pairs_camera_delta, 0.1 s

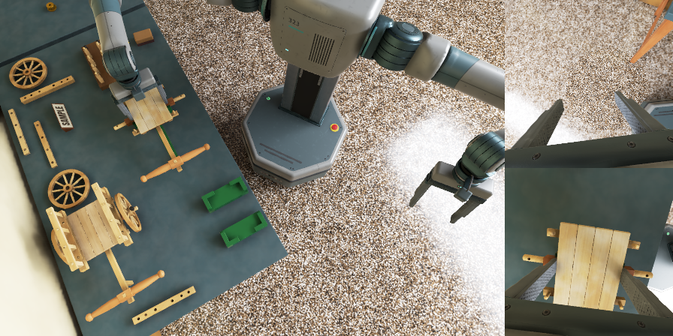R -363 -209 1156, 0 31 95, 87 -46 15, 119. L 502 116 925, -2 58 82, -89 -37 24, 100. Base. Camera 1136, 0 -31 -95

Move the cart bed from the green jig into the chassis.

R: position x=+0 y=+0 z=+0 rotation rx=+0.1 ry=+0.0 rz=+0.0 grip=+9 | L: position x=+0 y=+0 z=+0 rotation rx=+0.0 ry=-0.1 rz=+0.0 | base forward=+0 left=+0 turn_left=+0.0
